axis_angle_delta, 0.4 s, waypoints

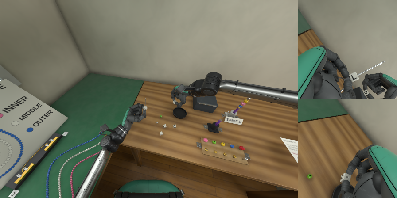R 503 -141 882, -5 13 -99, 96 29 -1, 3, tips 18 33 106, 19 59 108, 6 45 65, -10 41 58, -22 41 53. L 451 12 892, 26 -95 19, -97 -26 1, 0, tips 18 -37 106, 19 -55 108, 7 -44 67, -10 -42 60, -22 -41 54. Base. Head 0 38. Camera 147 0 1282, 69 0 -72, 0 -100 0

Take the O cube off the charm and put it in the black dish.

right position: 1.6 -5.3 -7.4; rotation: -0.46 -0.63 -0.62 0.4; gripper: 0.0; thumb: 0.0 0.2 -0.1; index: 0.1 -0.4 -0.2; middle: 0.0 -0.1 0.1; ring: 0.0 0.0 0.0; little: 0.1 -0.1 0.1
left position: 0.0 0.0 0.0; thumb: 0.0 -0.3 -0.2; index: 0.0 0.3 -0.1; middle: 0.0 0.0 -0.1; ring: 0.0 0.0 0.0; little: 0.0 0.0 0.0
base: 0.0 0.0 0.0
